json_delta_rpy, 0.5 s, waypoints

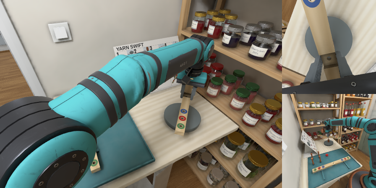R 631 490 147, -1 0 -100, -87 50 0, 32. Base. Camera 329 -12 596, 14 77 -63, 98 -17 1

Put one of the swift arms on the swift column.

{"arm": {"position": {"x": 1.2, "y": 0.0, "z": -8.2}, "grip": 0.00}}
